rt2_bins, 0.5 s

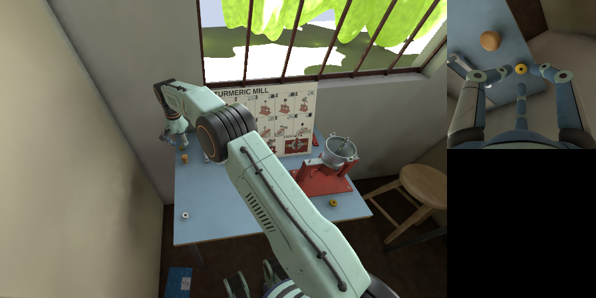R 638 162 50, -1 1 -100, 95 32 0, 35, tips 0 -26 146, 22 13 147, -22 13 147. Base. Camera 49 183 676, 60 -23 -77, -35 -94 0

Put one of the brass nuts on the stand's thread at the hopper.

0 128 128 119 128 128 128 192 128 128 128 128 128 128 128 128 128 128 128 128
